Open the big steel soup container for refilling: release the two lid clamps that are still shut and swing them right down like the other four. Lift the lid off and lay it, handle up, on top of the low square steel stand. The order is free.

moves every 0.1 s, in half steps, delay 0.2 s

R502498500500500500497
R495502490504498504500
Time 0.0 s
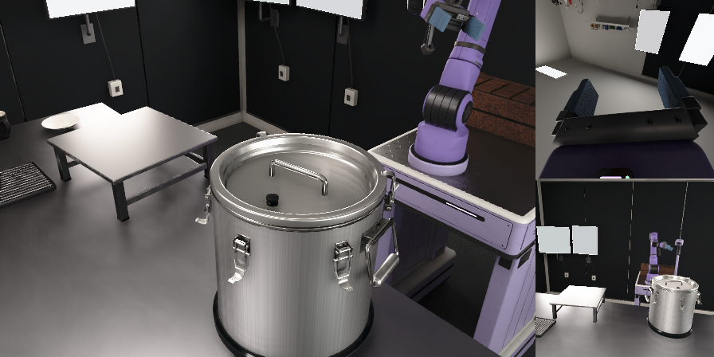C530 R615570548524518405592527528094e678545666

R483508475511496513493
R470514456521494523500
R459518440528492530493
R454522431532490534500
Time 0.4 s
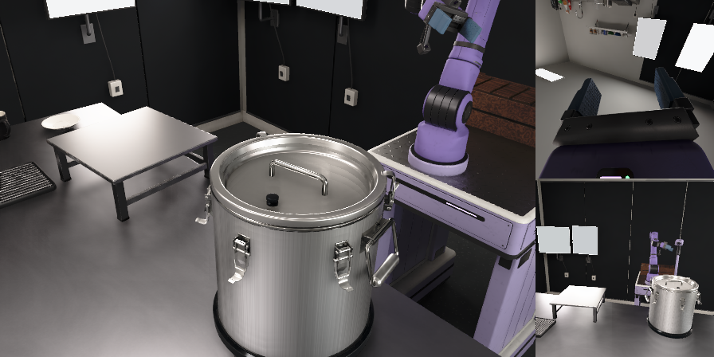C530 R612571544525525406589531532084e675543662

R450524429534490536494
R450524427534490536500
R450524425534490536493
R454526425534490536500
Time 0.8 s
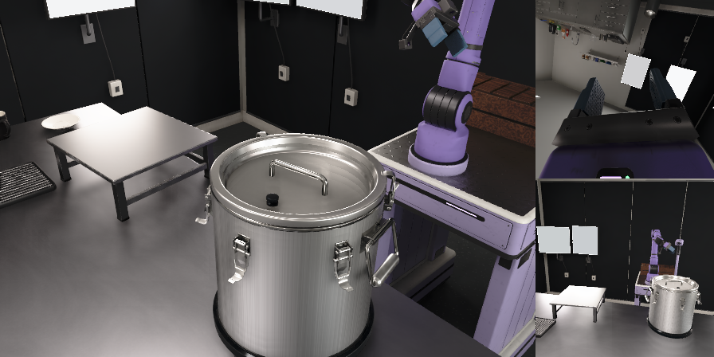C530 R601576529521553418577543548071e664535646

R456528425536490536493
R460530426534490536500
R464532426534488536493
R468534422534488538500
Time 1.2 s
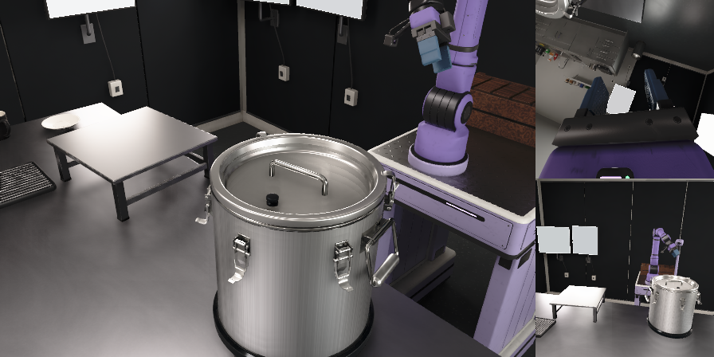C530 R590583512510577437560546566057e650532628

R472534422534490538494
R474534422534490538500
R478536423534490536493
R480536425534490536500
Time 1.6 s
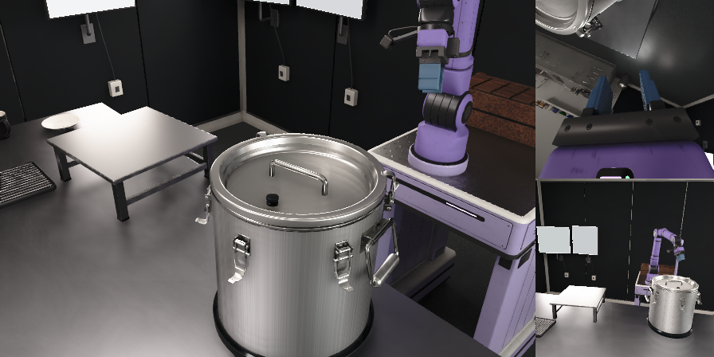C530 R583590495491591460541540582045e635533610

R482538425534490538493
R482536425534488538500
R484536423534488536494
R482536425534490536500
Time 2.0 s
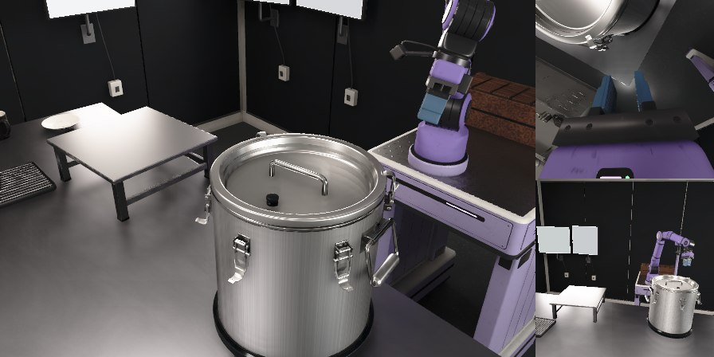C530 R578599478467593483525526593031e625539588

R484534429532490536500
R487526441526492529500
R490516459519494521500
R495508478511496513500
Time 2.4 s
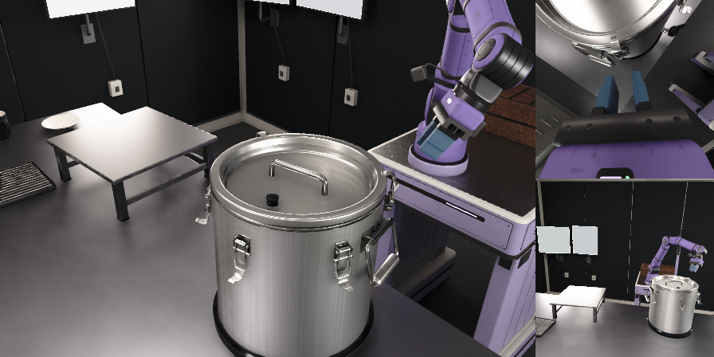C530 R574606461445583502513506599025e622551564

R498502494504498504497
hold
hold
hold
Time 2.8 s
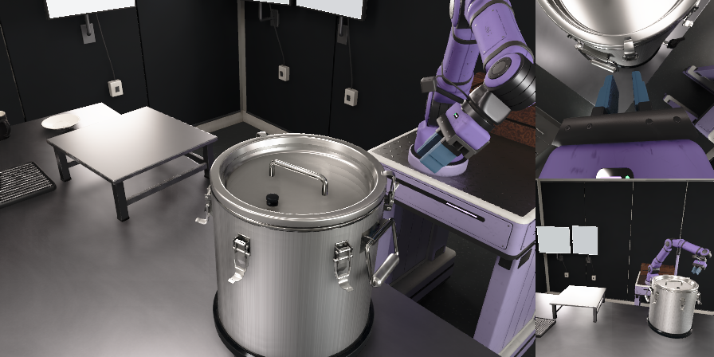C530 R573608457439579507510500599025e623557555

hold
hold
hold
hold
hold
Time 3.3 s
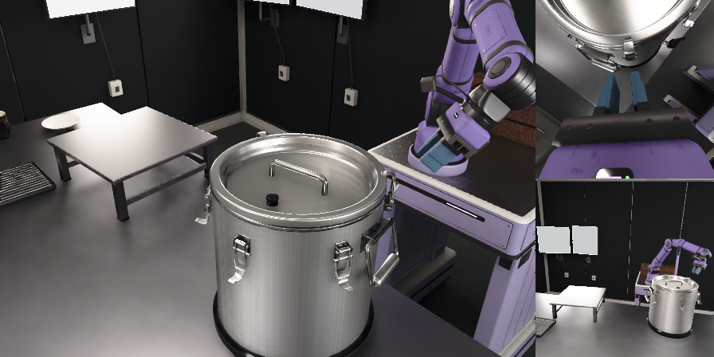C530 R573608457439579506510500599022e623556555

hold
R502496504
R502494506
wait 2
R498498502
R477502509
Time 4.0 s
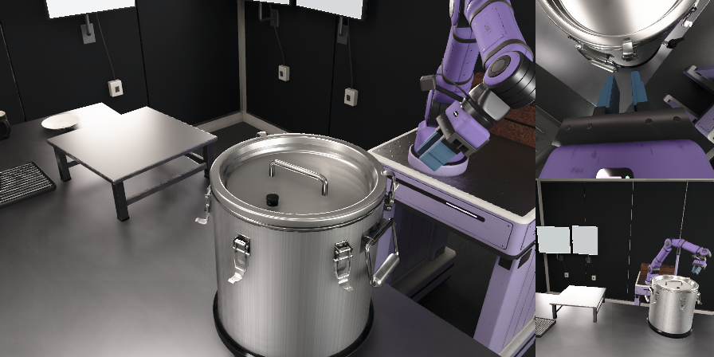C530 R573608457439579506510500599022e623556556

R451506515
R429508522500500502500
R419512522
R435518516
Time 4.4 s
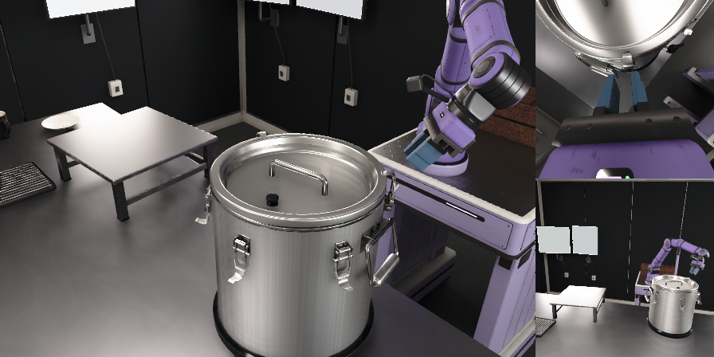C530 R565609459439579506510500599022e621556556

R460522508
R484518503
R502514502
R514510501
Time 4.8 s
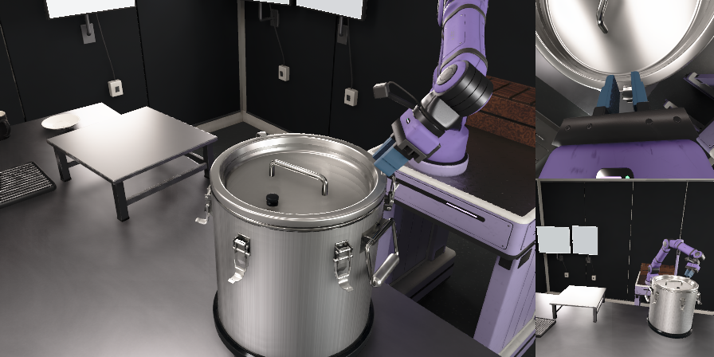C530 R553613461438579506510500599022e615557556

R520510501
R526514499
R528508500
R536508498
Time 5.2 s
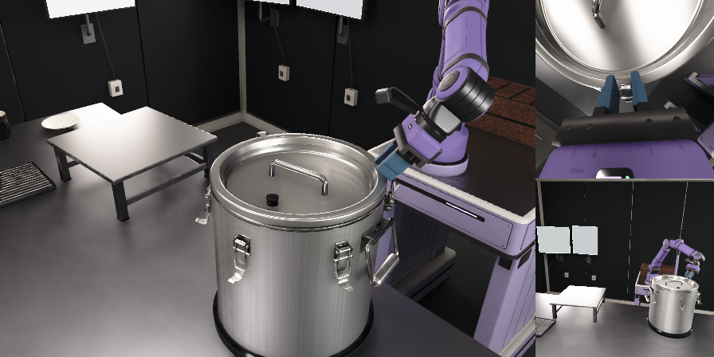C530 R555616461438578506510500599022e616557556

R550510495
R568508494
R585506493
R506496500500500500500
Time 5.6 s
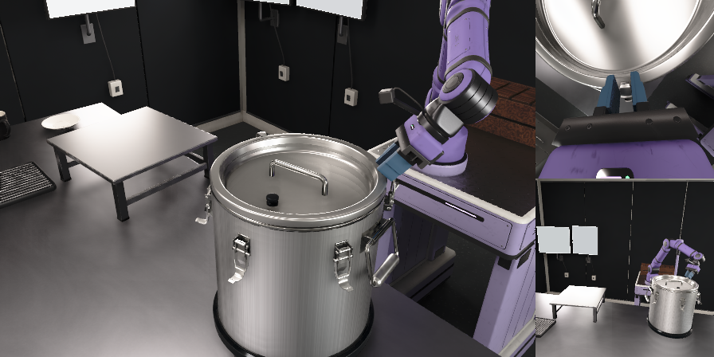C530 R555616462436576506511501599021e617557556

hold
hold
R506498502
hold
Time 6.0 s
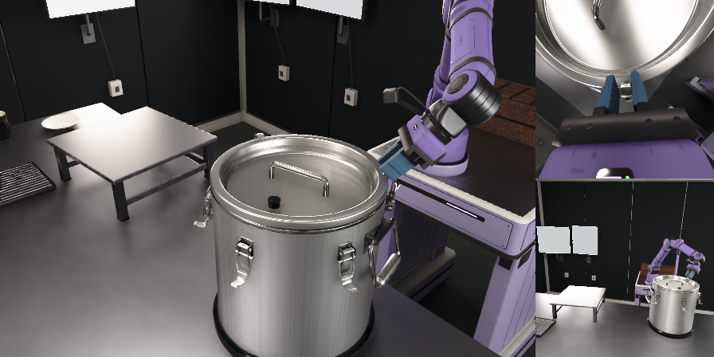C530 R557615461434575506509501600022e618557556

hold
R500500504
R502500504
R508502502
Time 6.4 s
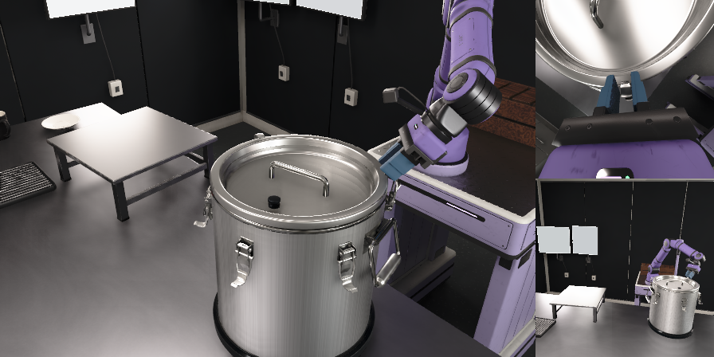C530 R557615461435576506511501599022e618557556

R514502501
R518504501
R516504501
R508502502
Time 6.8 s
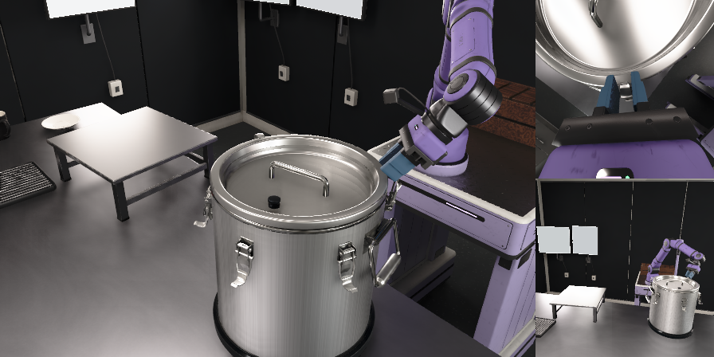C530 R557616462435576506511501599022e618557556

R502498504
hold
hold
R508478500500496500500
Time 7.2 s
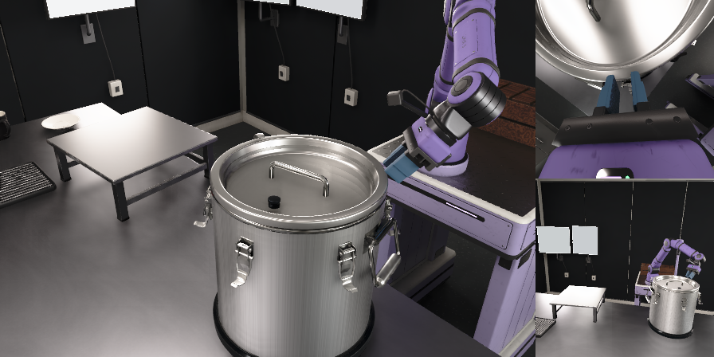C530 R559617462436576506511501599022e619556556

R512462501500490500500
R501458510500480500500
R483466521500470500500
R466474530500464500500
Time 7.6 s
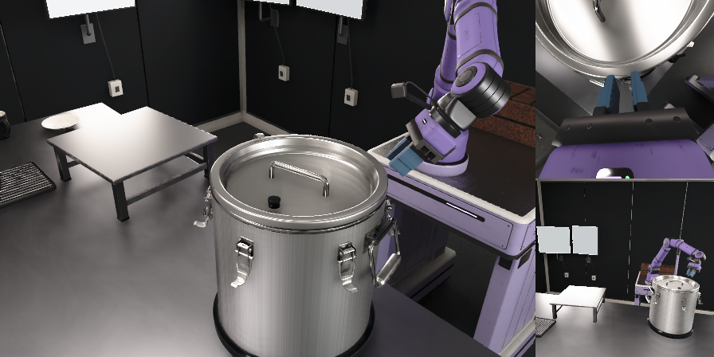C530 R560612461435576503505501600022e620555558

R460486532500464500500
R456492534500464500500
R456494534500464500500
R456496534500464500500
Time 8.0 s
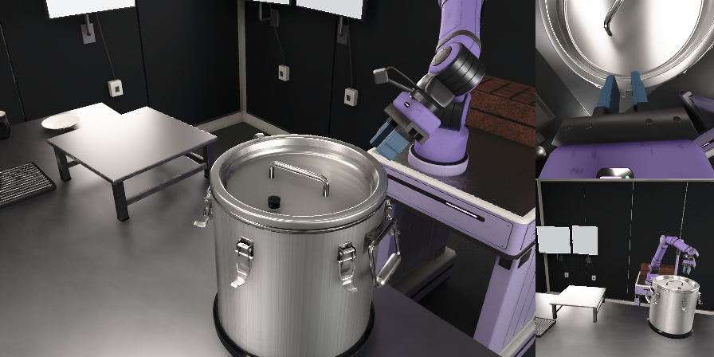C530 R553608467437576487479500598022e618549569

R456498532500464500500
R458498532498466500500
R456498534500466500500
R458498534500464500500
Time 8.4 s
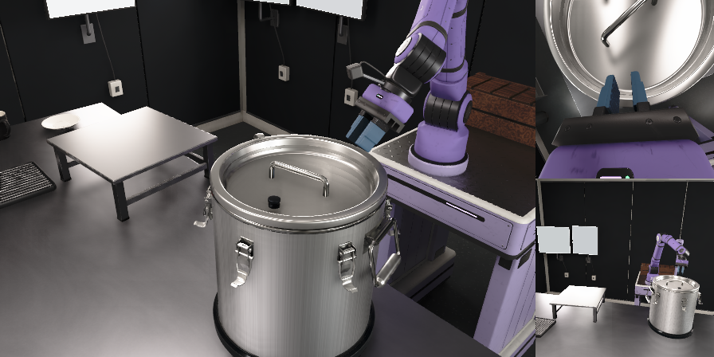C530 R543608474443577470453500588022e614544580

R458498534500464498500
R456498534500464500500
R456498534500464500500
R458500534500464500500
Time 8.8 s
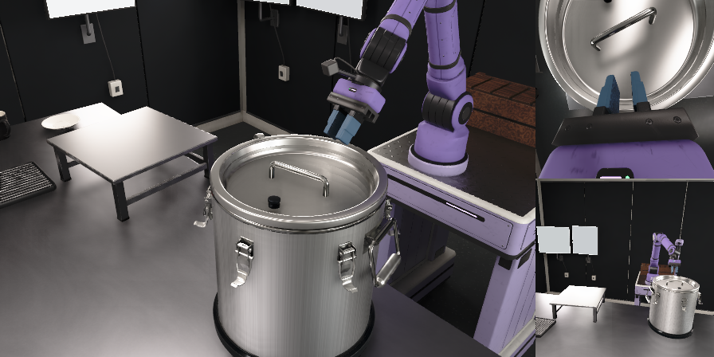C530 R533608481453577456432500573022e608543589

R458498534500462500500
R458496534500462500500e429522554
R458498536500464500500e425526554
R460500536500464500500
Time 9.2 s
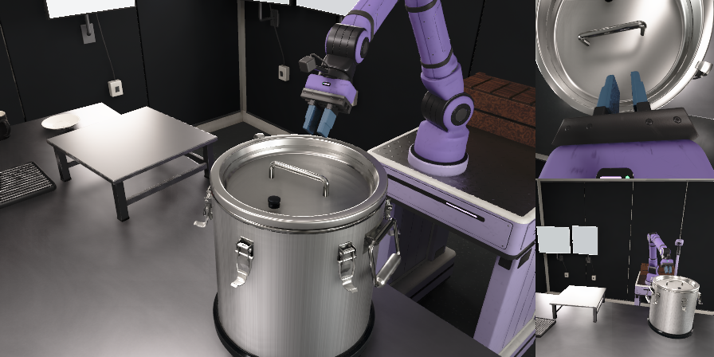C530 R524608488467577446414500552022e597544599

R460498534500464500500
R460498536500464500500
R460498536500464500500
R460498536500464500500
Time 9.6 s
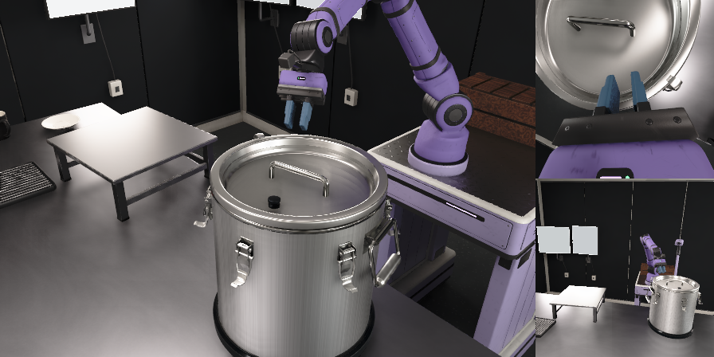C530 R514608495483578439404500527022e581551610

R460500536500464500500
R460500536500464500500
R460500536500464500500
R460500536502464500500
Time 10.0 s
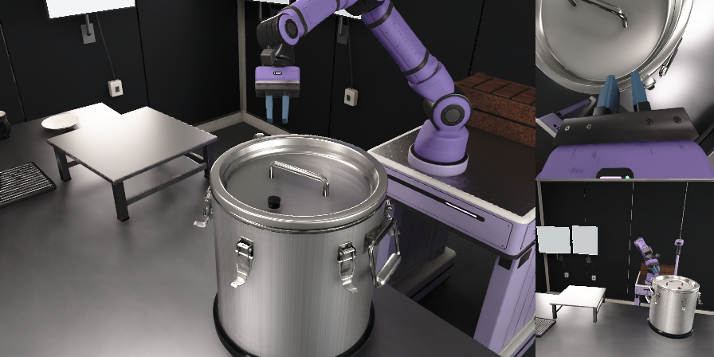C530 R505608503501578437400500499022e567561618

R462500534502464500500
R462500534500466500500
R466500532500470500500
R475498525500476500500
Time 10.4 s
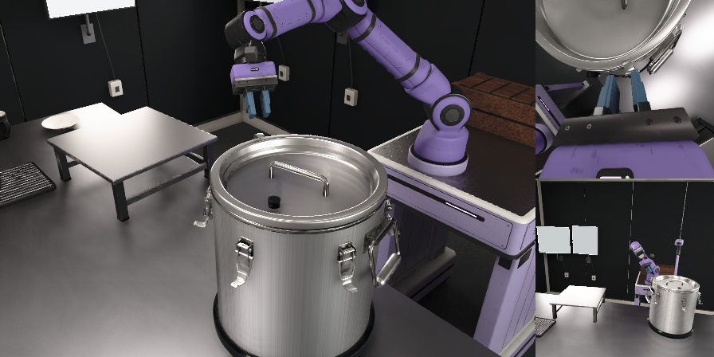C530 R496609511518578440404501472022e555572620

R483498515500484500500
R494498508500492500500
hold
hold
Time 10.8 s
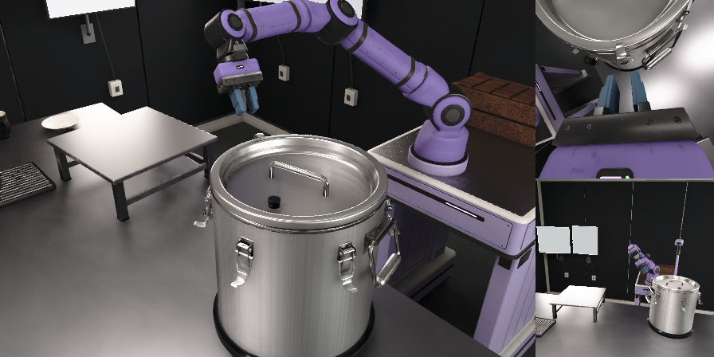C530 R490609516527578444410501457022e549580618

R504498500
hold
R506498498
hold
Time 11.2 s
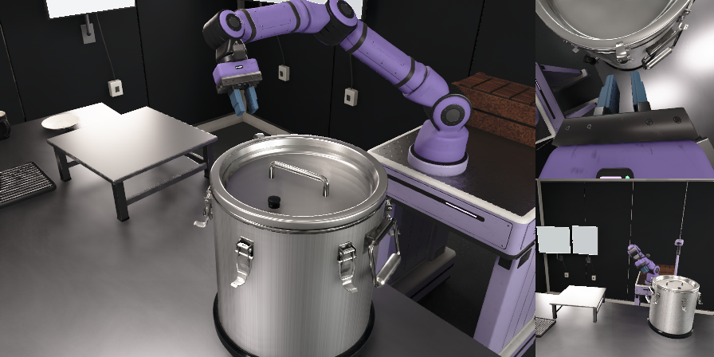C530 R490609516528578444410501457022e549581618

R506498498
hold
hold
R513498481
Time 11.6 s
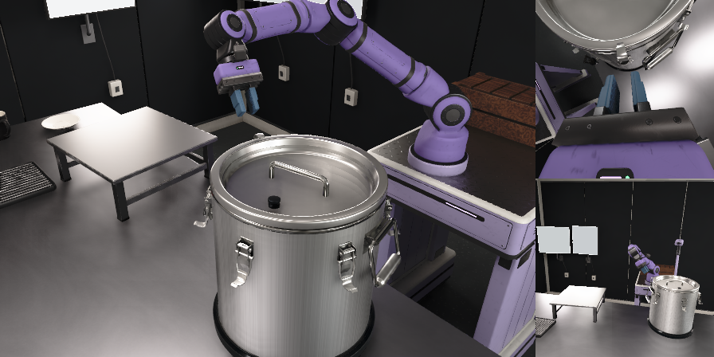C530 R490609516528578444410501457022e549581618

R526502457500498502500
R538508436
R538512432502498502500e500506462
R531518448e498510470
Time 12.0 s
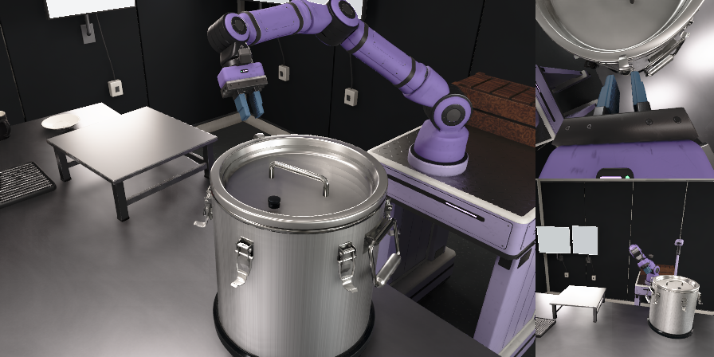C530 R494610509528578444410501456022e549580615

R518520471500500502500e497508486
R509518490
R504512502
R497508512
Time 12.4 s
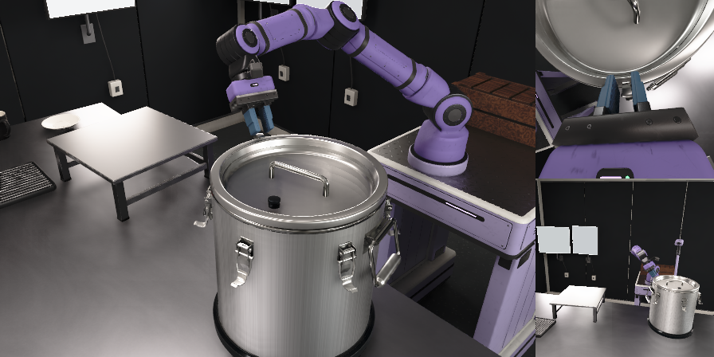C530 R499614500527579445410500456022e549582609

R495506516
R493506518
R491508524
R486510533
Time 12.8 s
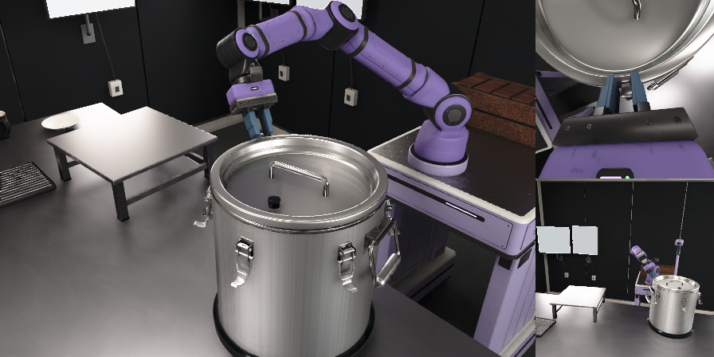C530 R498616501527579444410500456021e549582611

R479512545
R482506543
R488494533
R493494522
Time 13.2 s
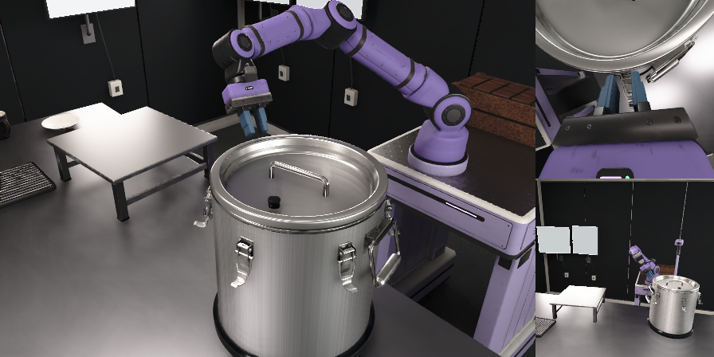C530 R495618507527579445410500456022e548582614

hold
hold
hold
hold
hold
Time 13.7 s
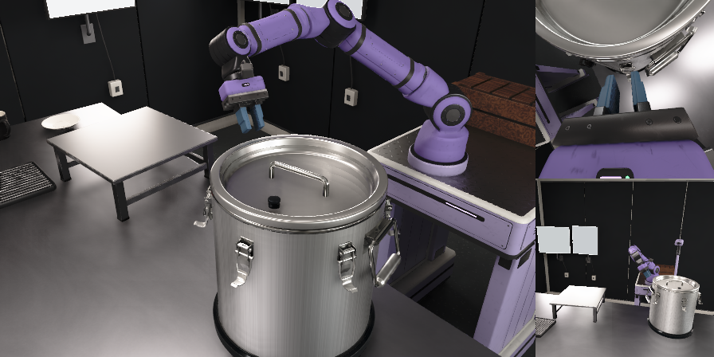C530 R493617511527579445410500456022e548582617

R502496502
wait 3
R500480506500500506500
R498462508499498512503
R506450498499496522500
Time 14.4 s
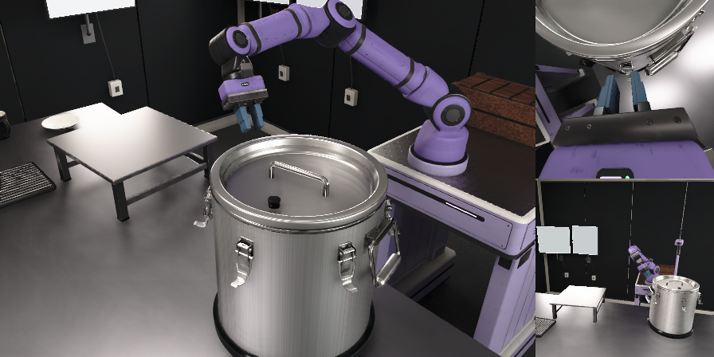C530 R493617511527579445410500456022e548582617

R515452481498494530503
R528466463498494534500
R537482450498492536500
R541492444498492536500
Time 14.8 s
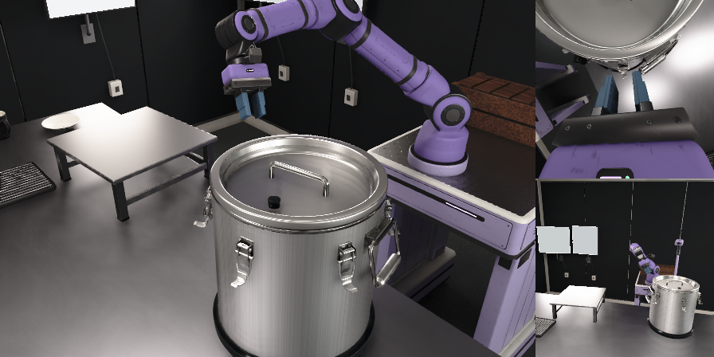C530 R494609510516582445413486453025e552576617

R541496442498494534500e529472482
R541498440498494534503
R539498442496494536504
R541498440496494536500
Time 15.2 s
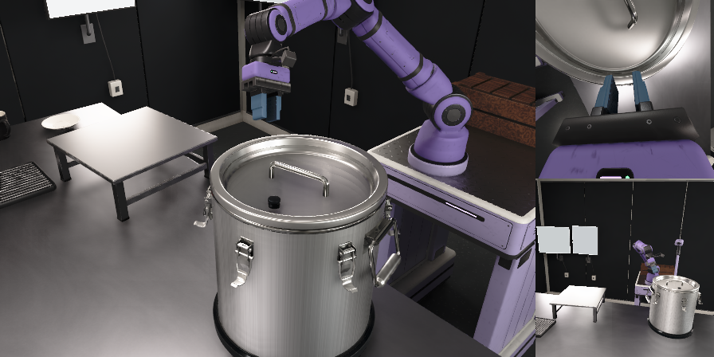C530 R501607498497583444422463449025e559568613

R541498442498494536500
R541500442498494534500
R541498442498494534500
R539498444498494534500
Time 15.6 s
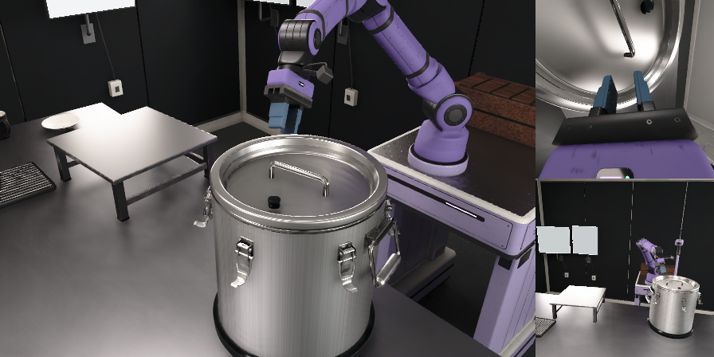C530 R509607485479579442438443446029e567562607

R537498450498494532503
R528498461499496524500
R520496473499498516500
R511498489500498508500
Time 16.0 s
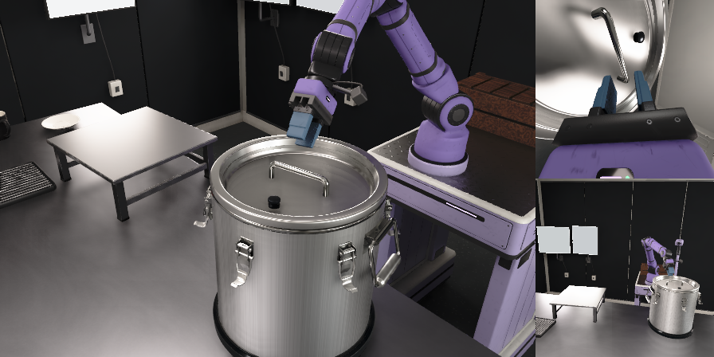C530 R517607473463570439456429444032e577556598

hold
hold
hold
R496516496
